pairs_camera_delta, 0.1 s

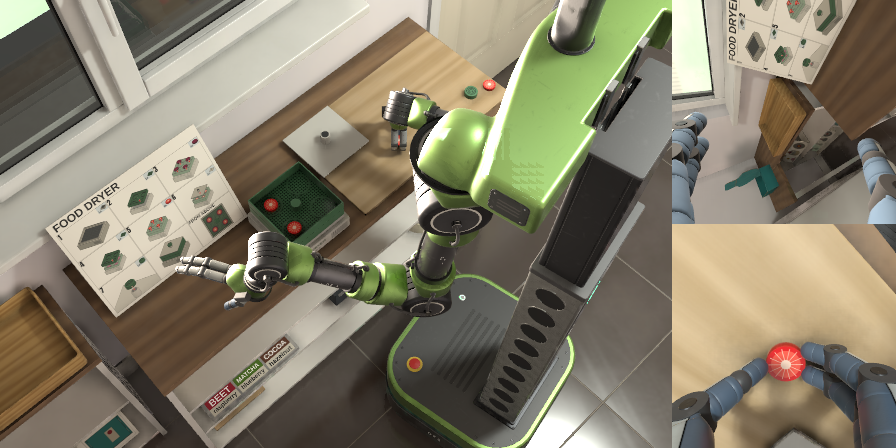R 170 -235 2108, 5 48 87, -3 88 -48, 28, tips 0 -22 145, 12 23 146, -12 22 146. L -264 128 1596, -79 11 60, 53 61 59, 126, tips 0 75 145, 12 -74 147, -12 -74 147. Camera 1763, -5 -49 -87

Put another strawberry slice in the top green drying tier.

R: position x=-2 y=-5 z=-13 rotation rx=+0.1 ry=+0.0 rz=+0.0 grip=-16 thumb thumb_x=+0 thumb_y=+4 thumb_z=-1 index index_x=+0 index_y=-6 index_z=-1 middle middle_x=+0 middle_y=-3 middle_z=-1 | L: position x=+0 y=+0 z=+0
